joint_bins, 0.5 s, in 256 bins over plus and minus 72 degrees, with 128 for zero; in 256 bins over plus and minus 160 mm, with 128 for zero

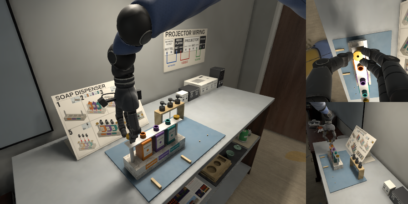R joints 130 -18 -113 88 -54 39 -156, 599 377 1009, 0 0 -100, 100 -7 0, 17, tips 0 -21 176, 15 19 178, -15 18 178. Torso joints 583. Base. Camera 165 552 1341, 77 -48 -42, -54 -84 -3

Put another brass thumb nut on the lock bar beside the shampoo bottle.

127 128 127 128 129 127 128 3 128 128 128 128 128 128 128 128 128 128 128 128 128
